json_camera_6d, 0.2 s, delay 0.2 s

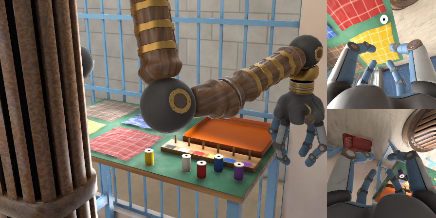R 356 125 1020, 2 94 33, -61 -24 75, 60, tips 0 -42 178, 37 0 177, 0 37 177, -37 0 177. L -411 -62 1555, 2 94 33, -13 33 -94, 59, tips 0 43 177, 36 0 177, 0 -36 177, -36 0 177. Base. Camera 618, -2 -94 -33
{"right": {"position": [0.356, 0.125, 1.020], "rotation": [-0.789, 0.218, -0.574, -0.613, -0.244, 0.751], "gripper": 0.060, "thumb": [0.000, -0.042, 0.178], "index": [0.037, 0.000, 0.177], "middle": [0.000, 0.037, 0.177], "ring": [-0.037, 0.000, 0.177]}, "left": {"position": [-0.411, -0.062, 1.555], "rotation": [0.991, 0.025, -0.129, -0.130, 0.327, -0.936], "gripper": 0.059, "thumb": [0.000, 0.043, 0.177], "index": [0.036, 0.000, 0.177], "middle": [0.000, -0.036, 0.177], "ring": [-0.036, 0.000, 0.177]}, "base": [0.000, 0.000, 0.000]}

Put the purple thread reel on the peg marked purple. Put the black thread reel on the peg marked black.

{"right": {"position": [0.336, 0.122, 1.054], "rotation": [-0.831, 0.199, -0.519, -0.556, -0.267, 0.787], "gripper": 0.059, "thumb": [0.000, -0.040, 0.178], "index": [0.038, 0.000, 0.178], "middle": [0.000, 0.037, 0.178], "ring": [-0.038, 0.000, 0.178]}, "left": {"position": [-0.402, -0.047, 1.544], "rotation": [0.942, 0.096, -0.322, -0.335, 0.317, -0.887], "gripper": 0.057, "thumb": [0.000, 0.040, 0.179], "index": [0.039, 0.000, 0.179], "middle": [0.000, -0.039, 0.179], "ring": [-0.039, 0.000, 0.179]}, "base": [0.000, 0.000, 0.000]}
